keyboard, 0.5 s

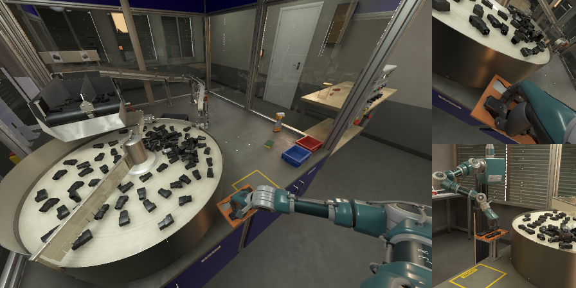R 101 646 348, 1 100 -8, -55 7 83, 31, tips 15 24 124, 24 69 125, 6 69 125, -10 43 56, -22 42 51. Base. Camera 1538, 0 60 80, 100 0 0

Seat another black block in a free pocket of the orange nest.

> a1 f1 s2 i3 z5 thumb -1 -19 4 index 1 12 2 middle 0 10 2
